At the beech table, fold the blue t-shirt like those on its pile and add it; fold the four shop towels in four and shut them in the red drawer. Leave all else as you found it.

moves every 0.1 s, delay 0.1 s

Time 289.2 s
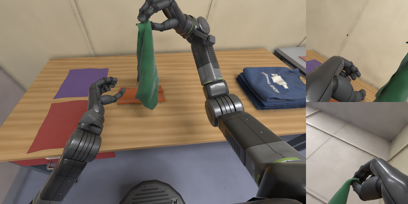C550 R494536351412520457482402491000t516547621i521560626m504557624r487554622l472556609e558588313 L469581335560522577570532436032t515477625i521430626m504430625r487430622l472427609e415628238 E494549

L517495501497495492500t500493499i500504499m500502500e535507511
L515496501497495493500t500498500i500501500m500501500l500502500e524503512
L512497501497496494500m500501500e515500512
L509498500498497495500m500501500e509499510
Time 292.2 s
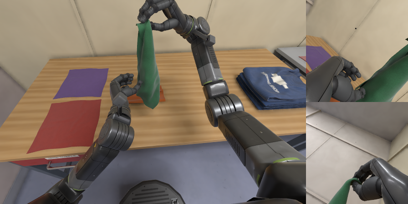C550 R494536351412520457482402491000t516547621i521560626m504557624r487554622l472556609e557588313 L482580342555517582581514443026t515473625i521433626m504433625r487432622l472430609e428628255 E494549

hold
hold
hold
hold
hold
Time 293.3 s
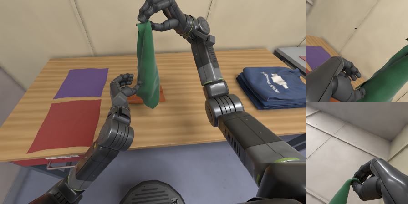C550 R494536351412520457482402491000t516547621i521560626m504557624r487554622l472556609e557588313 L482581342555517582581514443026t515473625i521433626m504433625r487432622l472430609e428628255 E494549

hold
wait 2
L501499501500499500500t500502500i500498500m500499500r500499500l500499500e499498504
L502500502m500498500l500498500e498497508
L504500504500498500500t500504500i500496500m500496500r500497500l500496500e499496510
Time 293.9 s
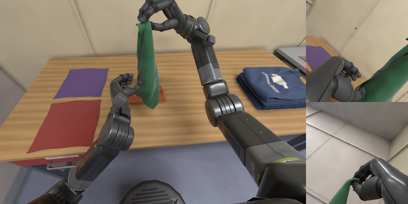C550 R494536352412520457482402491000t516547621i521560626m504557624r487554622l472556609e557588313 L482581342555517582581514443026t515474625i521433626m504432625r487432622l472430609e428628255 E494549

L505500506500497500500t500502500i500499500m500498500r500498500l500498500e503496511
L505499507501496500500t500505500i500495500m500495500r500495500l500495500e507497510
L506500507501497500500t500501500i500499500m500499500r500498500l500499500
L505499505500497500500t500504500i500495500m500496500r500496500l500496500
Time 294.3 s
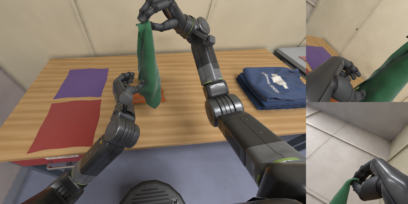C550 R494536351412520457482402491000t516547621i521560626m504557624r487554622l472556609e557588313 L484581345552517584583514446033t515477625i521429626m504429625r487428622l472426610e428626259 E494549

L503499504500498500500t500503500
hold
hold
hold
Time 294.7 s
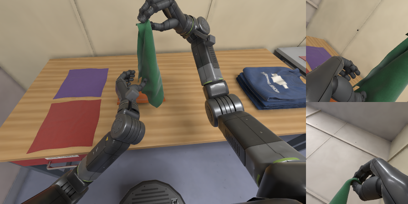C550 R494536351412520457482402491000t516547621i521560626m504557624r487554622l472556609e557588313 L485581347549517585585514449041t515481625i521425626m504425625r487425622l472423610e431626261 E494549

hold
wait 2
L501500498500499500500t500496500i500503500m500501500r500505500l501505500
Lt500491499i500506499m500502500r500507500l501507500
L501500497500499500500t500496500i500505500m500504500r500503500l500503500
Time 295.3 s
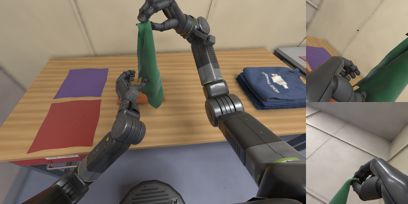C550 R494536351412520457482402491000t516547621i521560626m504557624r487554622l472556609e557588313 L486581347548517586585514449039t515480625i521426626m504425625r487427622l472425610e432626260 E494549

L501500497t500494499i500504499r500504500l500504500
L501500496500499500500t500500501i500502500r500501500l500501500
L501500496t500497500i500504500m500505500r500504500l500504500
L502500496500499500500t500501500i500501500m500501500r500504500l500504500
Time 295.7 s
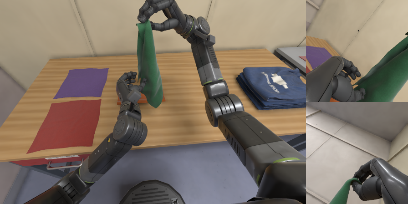C550 R494536351412520457482402491000t516547621i521560626m504557624r487554622l472556609e557588313 L486582346547517586586514450029t515474624i521431625m504429625r487431622l473429610e433627260 E494549

L502500497500498500500t500492498i500504499m500503499r500505500l500505500
L501499497t500496500i500504500m500504500r500503500l500502500
L501499497t500498500i500501500m500501500r500502500l500502500
L501499496501499500500t501493498i500504499m500503499r500502500l500502500
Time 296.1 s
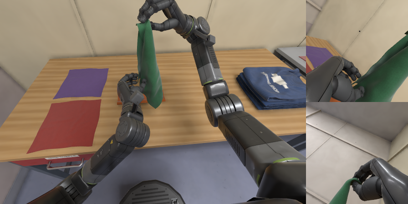C550 R494536351412520457482402491000t516547621i521560626m504557624r487554622l472556609e557588313 L486582345546517587586514452020t515469624i521435625m504433625r487436622l472434610e434627259 E494549

L501500496t502483494i500510497m500505498r500503500l500504500
L501500497500499500500t502480493i500511497m500507498r500503500
L502500497500499500500t501486495
L502500497500499500500i499505499r500502500l500502500
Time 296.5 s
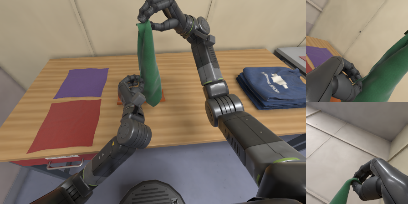C550 R494536351412520457482402491000t516547621i521560626m504557624r487554622l472556609e557588313 L487582344545517588587514453000t517456620i521442623m504439623r487439622l472438610e435627259 E494549

L501500496500499500500t501492497m500502500r500502500
L501500496500499500500i499507498m500502500r500502500l500502500
L501500496500499500500t501491497i500508498m500503500r500502500l500502500
Lr500502500l500502500
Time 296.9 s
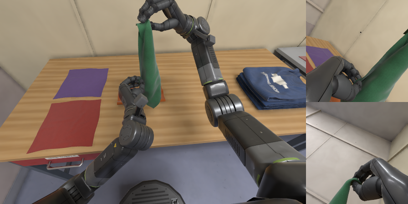C550 R494536351412520457482402491000t516547621i521560626m504557624r487554622l472556609e557588313 L488583343543517588588514454000t516456620i520442624m504441623r487441622l472440610e437628258 E494549

L500499499t501490496i500509497m500503499r500502500l500502500
Lt501489496i500510497r500503500l500502500
hold
Lm500503500l500502500
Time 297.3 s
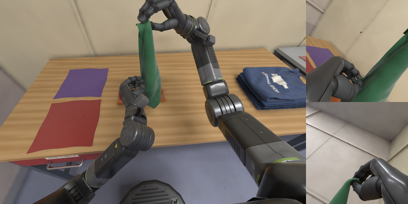C550 R494536351412520457482402491000t516547621i521560626m504557624r487554622l472556609e557588313 L488583343543517589588514455000t516455620i521443625m504443623r487444622l472442610e437628258 E494549

Lt501489495i499510496r500501500
Lm500504499r500501500
Lt501488495i499511496l501501500
Lr500501500
hold
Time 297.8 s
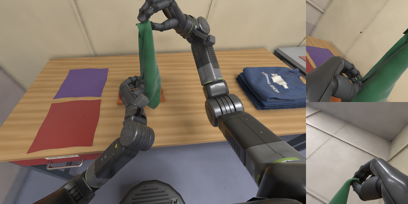C550 R494536351412520457482402491000t516547621i521560626m504557624r487554622l472556609e557588313 L488583343543517589588514455000t516455621i522443625m504444624r487446622l472444610e437628258 E494549

Lm501504499r500501500l500501500
Lt501488495i498512496
hold
Lt501487495r500501500l500501500
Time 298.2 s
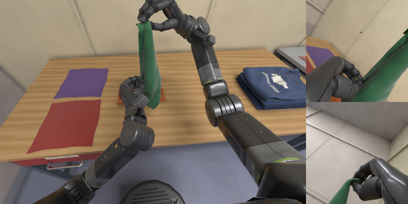C550 R494536351412520457482402491000t516547621i521560626m504557624r487554622l472556609e557588313 L488583343543517589588514455000t516455621i521443625m504444624r487447622l473445610e437628258 E494549

Lm500504498
Lt502486494i499513495r500501500
Ll500501500
Lr500501500
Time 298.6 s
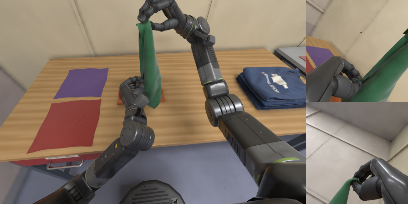C550 R494536351412520457482402491000t516547621i521560626m504557624r487554622l472556609e557588313 L488583343543517589588514455000t516455622i520443625m504444624r487448622l473446610e437628258 E494549

hold
hold
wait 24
Re491501500
Re485502499
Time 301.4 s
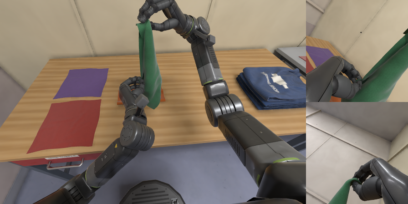C550 R494536351412520457482402491000t516547621i521560626m504557624r487554622l472556609e557588313 L488583343543517589588514455000t515455622i520443625m504444624r487449622l472447610e437628258 E494549

L499499499
R500499499 L498499499500500501500
R502500499498501500500 L497499499500500502500
R504500500497502500500 L496498500500501503500
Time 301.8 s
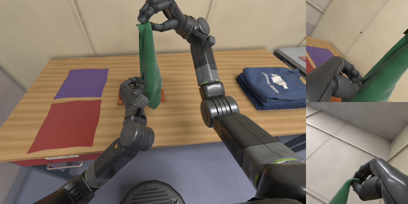C550 R494537352412520457482402491000t516547621i521560626m504557624r487554622l472556609e554589313 L488583343543517589588514455000t515455622i520443625m504444624r487449622l472447610e437628258 E494549

R505501500496503499500 L494496500499502503500
R507500500495503499500 L493495499499502504500
R508502501493504500500 L491495499499502505500i500513495e486496507
R510503501492505500500 L490495500498503506500e484495508
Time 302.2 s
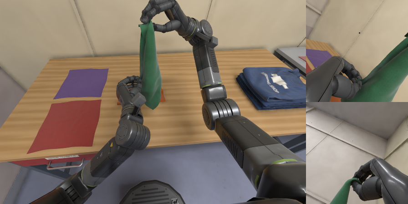C550 R496537352411519459481402497000t516547621i521560626m504557624r487554622l472556609e556591311 L486582344544520588586518453000t515455622i520443625m504444624r487449622l472447610e434627259 E494549

R511505501491506500500 L488492500498503508500
R512505501490507499500 L487490500497504509500
R512507501489507499500e508519486 L486489501497504510500
R513508501487508499500e507521484 L486488502497504510500
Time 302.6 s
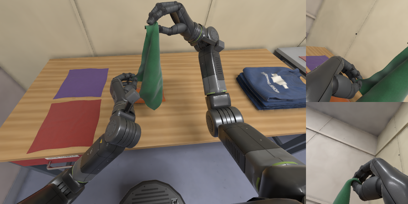C550 R501539353408514465480403511000t516547621i521560626m504557624r487554622l472556609e560598307 L481580344545528585582525448000t516455622i521443625m504444624r487449622l472447610e427625262 E494549

R513509500486508500500 L486487502497505511500
R513510500486509500500 L487486502497505511500
R511511499487509499500 L488484502497505511500
R511513498487508499500 L489482503497505511500
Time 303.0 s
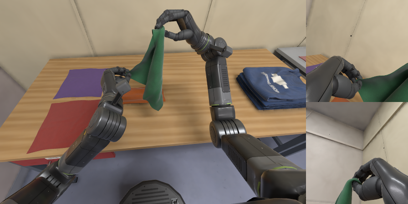C550 R506543354404509473482407531000t516547621i521560626m504557624r487554622l472556609e565606300 L476576345546538580574535442000t516455622i521443625m504444624r487449622l472447610e420620267 E494549

R510515498487508499500 L489480504497505512500e482478521
R510517498486509499500 L489478504497505512500e483476522
R509517498486509500500 L490477505497504511500e486475522
R508518497487509500500 L491477505497504511500
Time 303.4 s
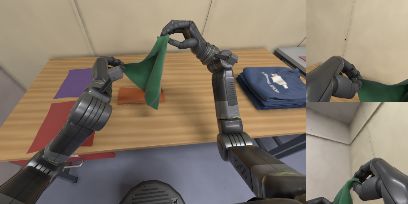C550 R510549355402507484485415551000t516547621i521560626m504557624r487554622l472556609e571613291 L471568347544549575563543435000t516455622i521443625m504445624r487449622l472447610e413612275 E494549

R506519498487508499500 L493477505497505511500
R504519498486508499500 L495477505496505511500
R501517498486509499500 L498477505496505511500
R499517497486509499500 L501478505497505512500
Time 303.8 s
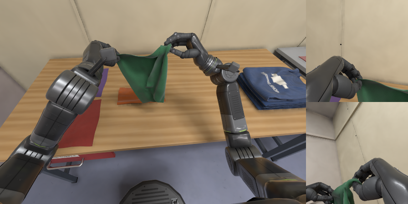C550 R513557355400506494492426567000t516547621i521560626m504557624r487554622l472556609e578618282 L468560349541559570551549429000t516454622i521443625m504445624r487449622l472447610e409602283 E494549

R497517496486509499500 L503479506497505512500
R494517496486509499500e527496485 L505479506497505511500
R492516497487509499500e526493489 L506478506497505511500
R491516497487508499500e518495491 L508479506497505511500
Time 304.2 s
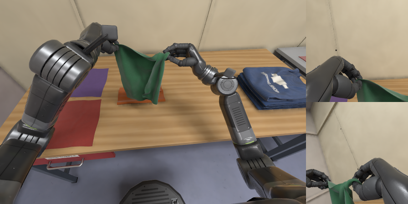C550 R511564354400507506501441581000t516547621i521560626m504557624r487554622l472556609e587619274 L469552352535568564538552424000t516454622i521443625m504445624r487449622l472447610e409591291 E494549

R491513496487508499500e498505491 L509481506497505511500
R490512496486508499500e482514490 L509483506497505511500
R490510497486509499500e469519490 L508485505497505511500
R491509498486509499500e463519491 L507486505497505511500
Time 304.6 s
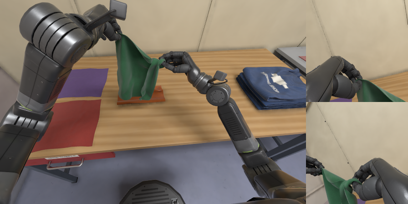C550 R508570354402511516510457590000t516547621i521560626m504557624r487554622l472556609e588620270 L472545354528576559524554419000t516454622i521443625m504445624r487449622l472447610e411580298 E494549

R492507498486509499500e461516494 L507488505497504511500
R492507499486509499500 L508488504497504511500
R492506499487509499500e469508500 L509489504497505511500
R492504499488508499500e480503504 L508491504497505510500
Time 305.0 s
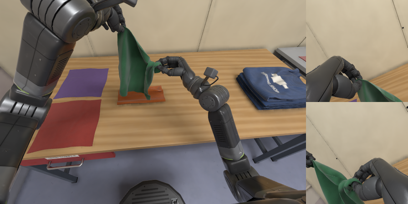C550 R505574354404516525521475595000t516547621i521560626m504557624r487554622l472556609e573627267 L475541357518582553510552415000t516454622i521443625m504445624r487449622l472447610e414570302 E494549

R492503498489507499500e490499507 L507492503498504509500
R493502499490506499500e496497510 L507493502498503508500
R494502499492505499500e498496510 L506495502498503507500
R495500499493505499500e497496510 L505496502499503506500
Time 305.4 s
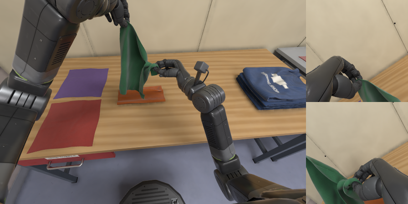C550 R502577354408521532531490595000t516547621i521560625m504557624r487554622l472556609e568627269 L478538358510586549499550413000t516454622i522443625m504445624r487449622l472447610e417563305 E494549

R495500499494504499500e498496509 L504497501499502504500
R496499499495503499500e500496508 L503497500499501503500
Re501497506 L502497499500501503500
R499499498498501500500 L502498499500501502500
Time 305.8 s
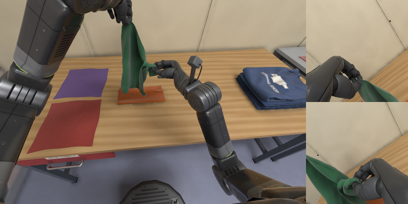C550 R500577354410525535536498593000t516547621i521560625m504557624r487554622l472556609e567626273 L480537359506588547493547412000t516454622i522443625m504445624r487449622l472447610e419560306 E494549

hold
hold
R499499499
hold
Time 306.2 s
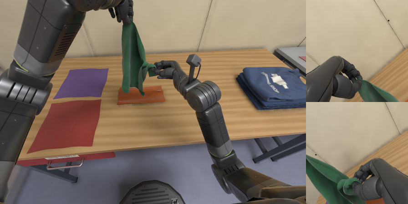C550 R500577354410526536537500593000t516547621i521560625m504557624r487554622l472556609e566626274 L480537359505588547491547412000t516454622i522443625m504445624r487449622l472447610e419560306 E494549

hold
hold
hold
hold
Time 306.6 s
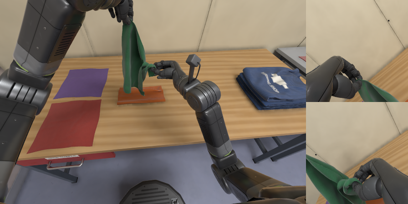C550 R499577354410526536537500593000t516547621i521560625m504557624r487554622l472556609e566626274 L480537359505588547491547412000t516454622i522443625m504445624r487449622l472447610e419560306 E494549

R499498499
hold
hold
hold
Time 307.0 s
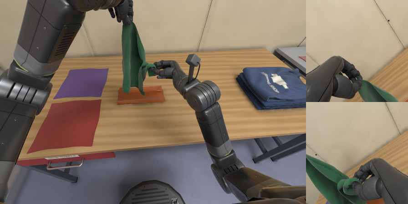C550 R499577354410526536537500593000t516547621i521560625m504557624r487554622l472556609e566625274 L480537359505588547491547412000t516454622i522443625m504445624r487449622l472447610e419560306 E494549

hold
hold
hold
hold
hold
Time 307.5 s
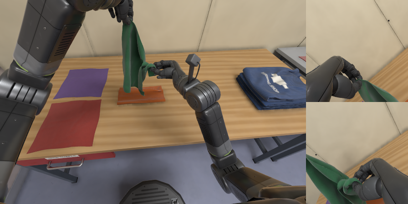C550 R499577354410526536537500593000t516547621i521560625m504557624r487554622l472556609e566625274 L480537359505588547491547412000t516454622i522443625m504445624r487449622l472447610e419560306 E494549

hold
hold
hold
hold
